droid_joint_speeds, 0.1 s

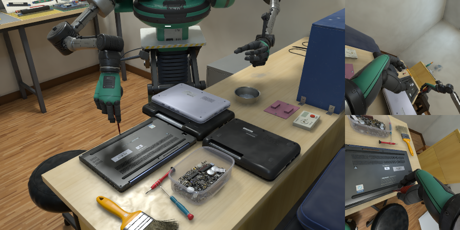R joints 47 48 -42 106 39 -85 44, 531 -234 88, -17 -4 -98, 98 -10 -17, 10, tips 15 33 124, 23 58 126, 6 56 125, -10 43 56, -22 42 51. L joints -66 59 31 137 41 22 95, 363 211 207, 37 -93 -2, -93 -36 -3, 42, tips 15 -18 124, 23 -75 126, 6 -75 125, -10 -40 66, -21 -39 60. Torso joints 228. Base. Camera 1373 -137 584, -85 8 -51, 11 99 -2

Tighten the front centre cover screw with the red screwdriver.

[0.06, -0.37, 0.02, -0.15, -0.50, -0.82, 1.28, 0.99, 0.000, 0.000, 0.000, 0.000, 0.000, 0.000, 0.000, 0.000, 0.000, 0.000, 0.000, 0.000, 0.000, 0.000, 0.000, 0.02, 0.01, -0.01, -0.01, 0.01, -0.01, 0.00, 0.56, 0.000, 0.000, 0.000, 0.000, 0.000, 0.000, 0.000, 0.000, 0.000, 0.000, 0.000, 0.000, 0.000, 0.000, 0.000, 0.000, 0.000, 0.000, 0.00]
